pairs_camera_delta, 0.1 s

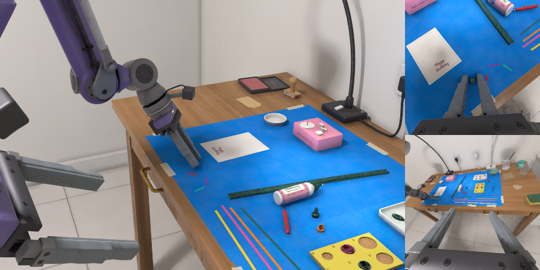R -96 79 466, 61 21 77, 50 65 -57, 80. L -20 56 1108, 51 79 34, -13 46 -88, 22. Camera 1339, 0 -88 -47

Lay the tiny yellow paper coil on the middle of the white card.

R: position x=+0 y=+0 z=+0 | L: position x=+0 y=+6 z=+3 rotation rx=+0.0 ry=+0.0 rz=+0.0
